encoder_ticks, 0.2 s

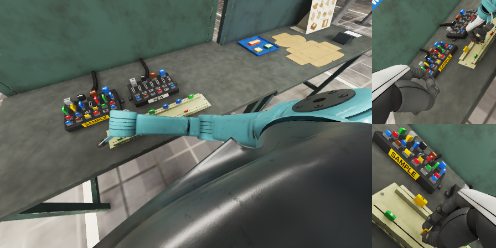R joints 40 7 -56 104 -5 -101 63, 478 -22 58, 7 -1 -100, 98 -16 7, 1, tips 15 38 124, 24 53 126, 6 54 125. L joints 78 93 -61 139 85 -63 25, 365 303 238, 0 0 -100, -91 42 0, 0, tips 33 -78 95, 29 -110 121, 6 -40 64. Torso joints 346. Base. Camera 110 -42 528, 43 -33 -84, -61 -80 0
2508,2122,1410,3233,1996,904,2760,1,15,38,124,24,53,126,6,54,125,2936,3106,1355,3633,3010,1334,2332,0,33,-78,95,29,-110,121,6,-40,64,346,0,0,2048

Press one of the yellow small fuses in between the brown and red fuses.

2534,2173,1465,3229,2052,935,2716,0,16,51,120,22,46,123,6,49,122,2936,3106,1355,3633,3010,1334,2332,0,33,-78,95,29,-109,121,5,-40,64,346,0,0,2048
